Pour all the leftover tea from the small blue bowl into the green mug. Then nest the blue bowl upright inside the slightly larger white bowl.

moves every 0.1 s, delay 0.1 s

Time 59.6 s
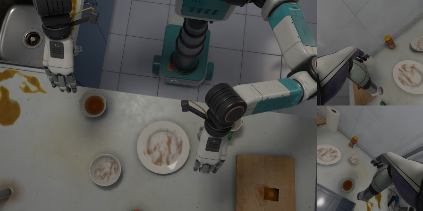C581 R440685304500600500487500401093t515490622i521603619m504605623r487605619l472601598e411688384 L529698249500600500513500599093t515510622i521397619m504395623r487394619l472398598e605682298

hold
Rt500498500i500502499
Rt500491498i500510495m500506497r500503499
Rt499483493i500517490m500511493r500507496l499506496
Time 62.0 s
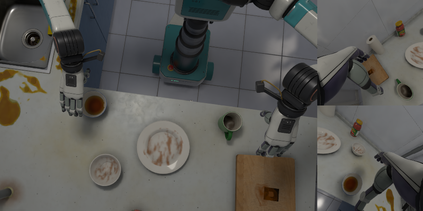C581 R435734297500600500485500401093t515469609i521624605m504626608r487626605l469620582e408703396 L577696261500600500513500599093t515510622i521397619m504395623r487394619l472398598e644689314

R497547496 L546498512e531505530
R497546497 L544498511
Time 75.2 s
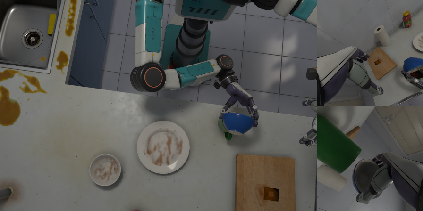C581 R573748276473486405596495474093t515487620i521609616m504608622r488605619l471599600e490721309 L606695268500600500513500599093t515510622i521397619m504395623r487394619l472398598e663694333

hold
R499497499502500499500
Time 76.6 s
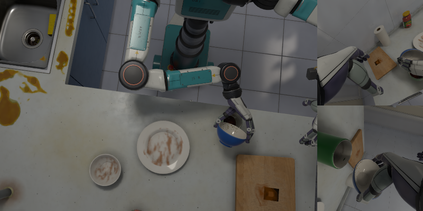C581 R565747264465549420590495458093t515487620i521609616m504608622r488605619l471599600e479720310 L606695268500600500513500599093t515510622i521397619m504395623r487394619l472398598e663694334

R464496476512511493500
R459496475512512493500
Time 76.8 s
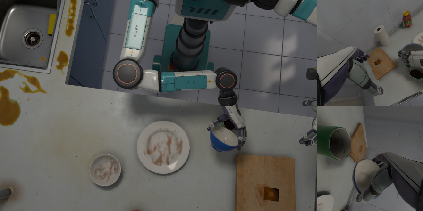C581 R558747259461558428586496450093t515487620i521609616m504608622r488605619l471599600e475720311 L606695268500600500513500599093t515510622i521397619m504395623r487394619l472398598e663694334

R455497474511512493500e473496508
R454498475510512493500e473495509
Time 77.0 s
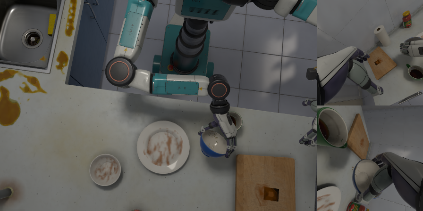C581 R548746254458567438581496441093t515487620i521609616m504608622r488605619l471599600e469720312 L606695268500600500513500599093t515510622i521397619m504395623r487394619l472398598e663694334

R452498477509512492500e474497510
R451500478509512492500e474499511
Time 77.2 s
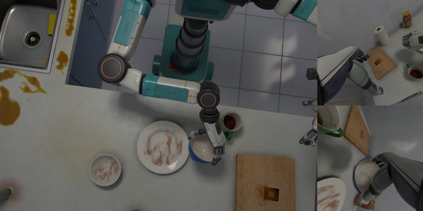C581 R538746249457573447575496434093t515487620i521609616m504608622r488605619l471599600e463718314 L606695268500600500513500599093t515510622i521397619m504395623r487394619l472398598e663694334

R451501479509512492500
R451501480508512492500
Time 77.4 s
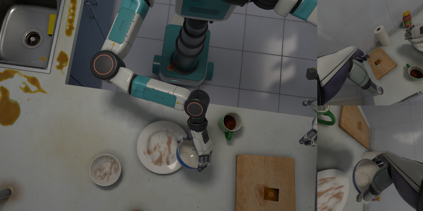C581 R527747244458579457568497427093t515487620i521609616m504608622r488605619l471599600e457718317 L606695268500600500513500599093t515510622i521397619m504395623r487394619l472398598e663694334

R450501481507511492500
R449501483506511492500
